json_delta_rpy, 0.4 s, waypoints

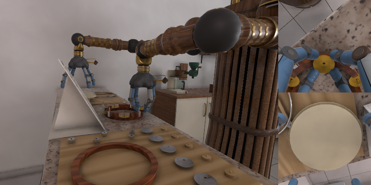R 800 -486 992, 0 0 -100, 89 45 0, 195, tips 0 -110 179, 109 0 179, 0 109 179, -109 0 179. L 526 -78 914, 0 0 -100, -15 99 0, 40, tips 0 29 178, 30 0 179, 0 -31 179, -29 0 179. Base. Camera 864 655 1121, -39 -91 -16, -92 39 3

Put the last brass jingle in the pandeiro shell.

{"right": {"position": {"x": -0.2, "y": 0.1, "z": 0.2}, "rotation": {"roll": -0.1, "pitch": 0.0, "yaw": 0.0}, "thumb": {"thumb_x": 0.0, "thumb_y": 0.1, "thumb_z": 0.0}, "index": {"index_x": -0.1, "index_y": 0.0, "index_z": 0.0}, "middle": {"middle_x": 0.0, "middle_y": -0.1, "middle_z": 0.0}, "ring": {"ring_x": 0.1, "ring_y": 0.0, "ring_z": 0.0}}, "left": {"position": {"x": -0.6, "y": 0.2, "z": -13.8}, "rotation": {"roll": 0.0, "pitch": -0.1, "yaw": 0.0}, "grip": 0.13, "thumb": {"thumb_x": 0.0, "thumb_y": -7.2, "thumb_z": -3.0}, "index": {"index_x": -10.9, "index_y": -1.0, "index_z": -4.9}, "middle": {"middle_x": 1.0, "middle_y": 11.1, "middle_z": -5.0}, "ring": {"ring_x": 12.2, "ring_y": 0.1, "ring_z": -5.6}}}
